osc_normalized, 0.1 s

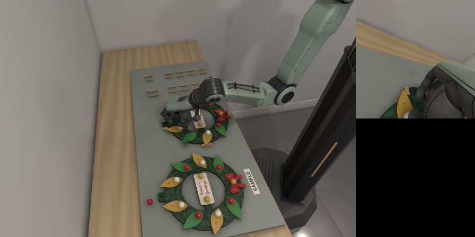R 540 273 904, 8 -1 -100, 98 -17 8, 12, tips 22 35 128, 23 79 131, 8 53 89, -13 48 79. Base. Camera 310 901 1636, 23 -65 -72, -95 -30 -3

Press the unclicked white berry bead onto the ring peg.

[-0.004, 0.001, -0.006, 0.000, 0.000, 0.000, 0.78, 0.000, 0.000, 0.000, 0.000, 0.000, 0.000, 0.000, 0.000, 0.000, 0.000, 0.000, 0.000, 0.000, 0.000, 0.000]
